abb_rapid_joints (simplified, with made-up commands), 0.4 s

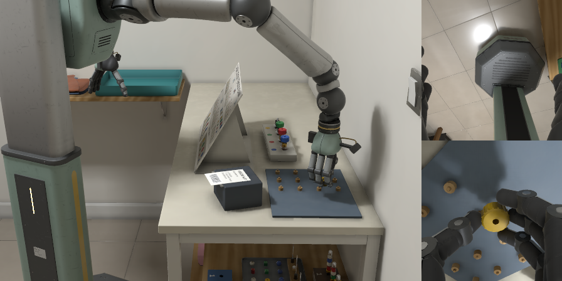R joints 59 98 -108 70 -44 19 -100, 188 -769 61, 0 0 -100, -98 18 0, 25, tips 0 -19 144, 23 14 145, 0 24 147, -23 12 144. L joints 95 36 -116 113 -67 -5 -105, 454 170 137, 0 0 -100, 0 -100 0, 126, tips 0 76 145, 23 -74 147, 0 -74 147, -23 -74 147. Torso joints 831. Base. Camera -1171 -1075 721, 83 41 -37, 44 -90 -1
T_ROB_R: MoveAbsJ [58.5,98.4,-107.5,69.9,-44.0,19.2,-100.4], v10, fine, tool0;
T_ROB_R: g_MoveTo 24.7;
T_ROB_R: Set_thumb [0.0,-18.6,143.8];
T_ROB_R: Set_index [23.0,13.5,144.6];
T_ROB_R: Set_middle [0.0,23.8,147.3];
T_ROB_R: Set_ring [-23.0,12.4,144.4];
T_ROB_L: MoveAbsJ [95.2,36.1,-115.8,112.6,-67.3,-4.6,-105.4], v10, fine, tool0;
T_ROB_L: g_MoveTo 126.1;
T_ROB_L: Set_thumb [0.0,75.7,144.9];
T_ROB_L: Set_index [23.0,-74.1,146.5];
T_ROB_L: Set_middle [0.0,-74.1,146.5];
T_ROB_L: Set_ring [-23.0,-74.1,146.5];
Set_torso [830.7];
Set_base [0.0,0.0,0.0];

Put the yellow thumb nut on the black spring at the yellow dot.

T_ROB_R: MoveAbsJ [58.7,98.7,-106.3,70.4,-45.4,18.6,-100.7], v20, fine, tool0;
T_ROB_R: g_MoveTo 10.1;
T_ROB_R: Set_thumb [0.0,-10.9,141.3];
T_ROB_R: Set_index [23.0,13.6,144.6];
T_ROB_R: Set_middle [0.0,10.4,143.6];
T_ROB_R: Set_ring [-23.0,12.3,144.3];
Set_base [-0.1,-0.1,0.0];
